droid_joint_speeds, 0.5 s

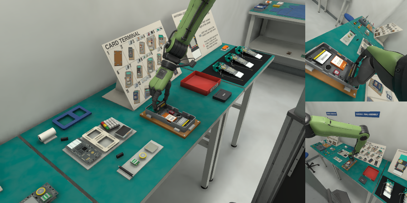R joints -58 70 90 11 51, 226 -478 887, 2 -5 -100, 93 36 0, 41, tips 15 8 125, 15 83 125, 6 45 63, -10 43 55. Torso joints 872. Base. Camera 652 197 1443, -41 -71 -57, -87 50 0

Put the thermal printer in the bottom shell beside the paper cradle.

[0.00, 0.00, 0.00, 0.00, 0.00, 0.73, 0.000, 0.000, 0.000, 0.000, 0.000, 0.000, 0.000, 0.000, 0.000, 0.000, 0.000, 0.000, -0.015, 0.000, 0.000, 0.000]
